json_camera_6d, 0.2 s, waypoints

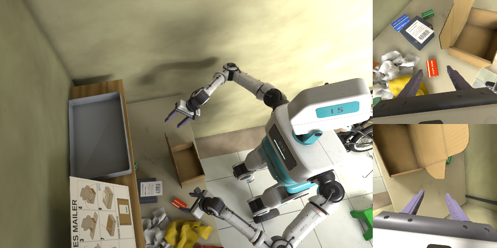R -75 -5 1440, -58 49 65, -82 -37 -44, 70. L 2 400 1334, -49 19 85, 57 -68 47, 79. Base. Camera 2235, 2 -47 -88
{"right": {"position": [-0.075, -0.005, 1.440], "rotation": [-0.029, 0.788, -0.616, -0.816, -0.374, -0.440], "gripper": 0.070}, "left": {"position": [0.002, 0.400, 1.334], "rotation": [-0.665, -0.713, -0.224, 0.567, -0.676, 0.470], "gripper": 0.079}, "base": [0.000, 0.000, 0.000]}

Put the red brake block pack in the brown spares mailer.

{"right": {"position": [-0.086, -0.021, 1.439], "rotation": [-0.032, 0.788, -0.615, -0.814, -0.378, -0.442], "gripper": 0.070}, "left": {"position": [-0.018, 0.412, 1.339], "rotation": [-0.677, -0.674, -0.296, 0.547, -0.730, 0.410], "gripper": 0.079}, "base": [0.000, 0.000, 0.000]}
